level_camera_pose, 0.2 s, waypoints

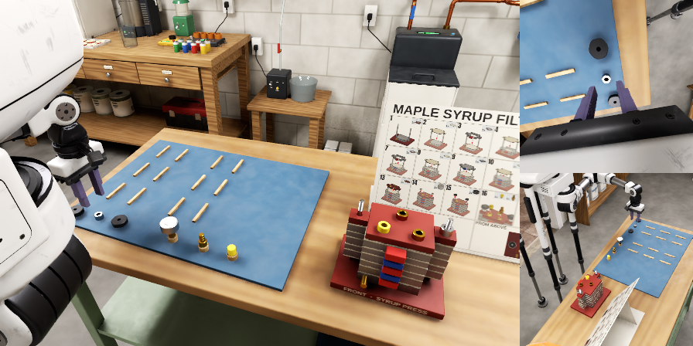R -412 485 626, -1 100 0, -37 0 -93, 36. Base. Camera 567, -2 57 82, 100 3 0
R397621406499600500463500407036 B500500500

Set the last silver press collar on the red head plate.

R396623407499600501462500407036
